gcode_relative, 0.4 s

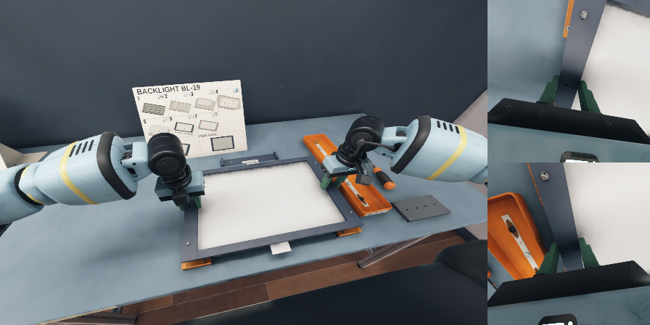R 457 -361 59, 3 2 -100, -1 100 2, 38. L 460 98 62, 3 -1 -100, 0 -100 1, 38. Base. Head -10 45. Camera 176 -14 497, 70 -13 -70, -18 -98 0

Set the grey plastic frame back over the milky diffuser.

T1 G91 G1 X0.3 Y0.2 Z-7.8 A0.0 B0.0 C0.0 S0.0
T2 G91 G1 X-0.2 Y-0.6 Z-7.7 A0.0 B0.0 C0.0 S0.0
